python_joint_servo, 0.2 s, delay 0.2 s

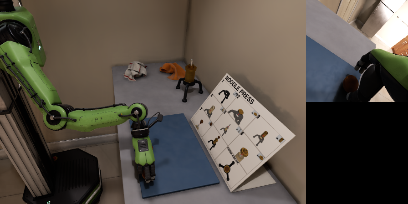R joints 27 41 69 -93 77, 486 -582 63, -1 0 -100, -9 -100 0, 60, tips 15 10 124, 23 85 126, 6 85 125, -10 41 66. Torso joints 745. Base. Camera 369 -1029 701, 24 78 -58, 96 -29 0
arm.servo_j([0.465, 0.715, 1.201, -1.630, 1.341])
arm.gripper.move(0.060)
arm.move_thumb(0.015, 0.010, 0.124)
arm.move_index(0.023, 0.085, 0.126)
arm.move_middle(0.006, 0.085, 0.125)
arm.move_ring(-0.010, 0.041, 0.066)
torso.move(0.745)
base.move(0.000, 0.000, 0.000)

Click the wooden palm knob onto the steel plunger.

arm.servo_j([0.437, 0.702, 1.174, -1.552, 1.337])
arm.gripper.move(0.059)
arm.move_middle(0.006, 0.084, 0.125)
